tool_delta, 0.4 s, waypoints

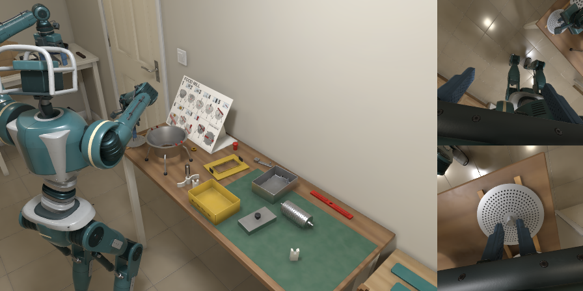R -456 970 1575, 0 100 0, -56 0 83, 21. L -737 536 1499, 0 100 0, 93 0 -36, 110. Base. Camera 1020, 0 55 83, 100 0 0

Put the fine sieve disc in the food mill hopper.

R500500525500500500500 L500500500 B500500500
